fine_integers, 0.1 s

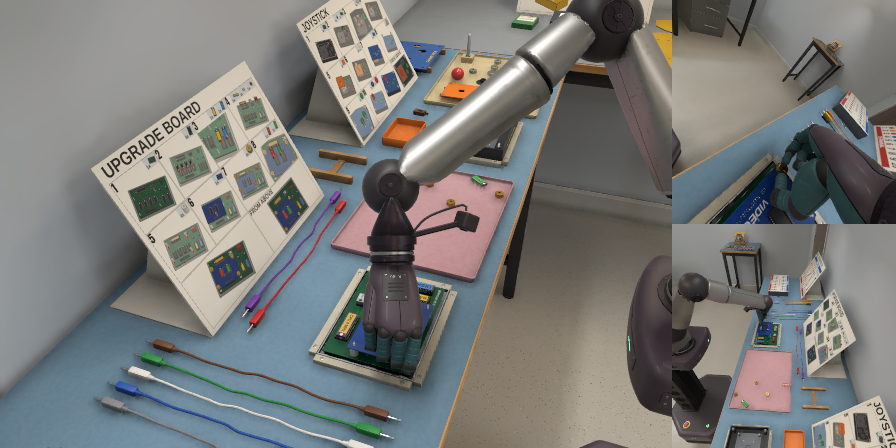R 446 259 32, 0 1 -100, -38 92 1, 6, tips 18 29 107, 18 58 109, 6 43 74, -10 41 66, -21 39 60. Base. Camera 276 859 693, 33 -75 -57, -92 -39 -3
44579,25933,3211,-6153,30793,100,634,1765,2921,10690,1848,5765,10926,614,4345,7405,-974,4053,6617,-2141,3866,5957,0,0,0

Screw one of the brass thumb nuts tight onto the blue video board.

44578,25789,3033,-4699,31097,-64,0,1767,3650,10382,1944,5278,10470,615,4345,7155,-974,4053,6367,-2091,3916,5707,2,0,-1
